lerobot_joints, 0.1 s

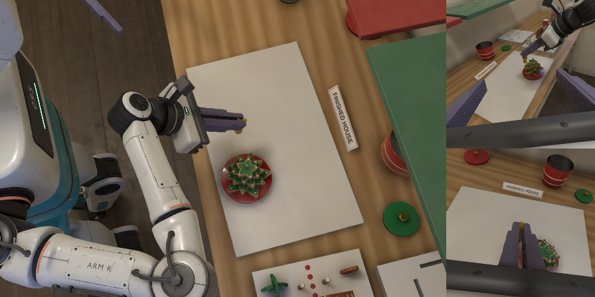R joints 100 35 -93 130 -130 92 96, 498 -104 1041, 74 -1 -67, -2 -100 0, 7. L joints 27 48 13 135 -79 82 -5, 388 152 1158, 42 -81 -40, -88 -47 4, 128. Torso joints 359. Base. Camera 370 -495 1964, 8 35 -93, 94 -33 -4
{"right_j1.pos": 99.7, "right_j2.pos": 34.6, "right_j3.pos": -92.7, "right_j4.pos": 129.9, "right_j5.pos": -129.5, "right_j6.pos": 92.5, "right_j7.pos": 96.2, "right_grip.pos": 5, "left_j1.pos": 27.3, "left_j2.pos": 48.1, "left_j3.pos": 12.6, "left_j4.pos": 134.6, "left_j5.pos": -78.9, "left_j6.pos": 81.5, "left_j7.pos": -4.6, "left_grip.pos": 100, "t1.pos": 358.9, "forward.pos": 0.0, "left.pos": 0.0, "turn_left.pos": 0.0}

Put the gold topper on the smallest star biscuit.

{"right_j1.pos": 100.6, "right_j2.pos": 42.8, "right_j3.pos": -93.9, "right_j4.pos": 134.1, "right_j5.pos": -129.7, "right_j6.pos": 89.4, "right_j7.pos": 93.4, "right_grip.pos": 4, "left_j1.pos": 27.1, "left_j2.pos": 48.0, "left_j3.pos": 12.7, "left_j4.pos": 134.7, "left_j5.pos": -78.9, "left_j6.pos": 81.5, "left_j7.pos": -4.7, "left_grip.pos": 100, "t1.pos": 359.6, "forward.pos": 0.0, "left.pos": 0.0, "turn_left.pos": 0.0}
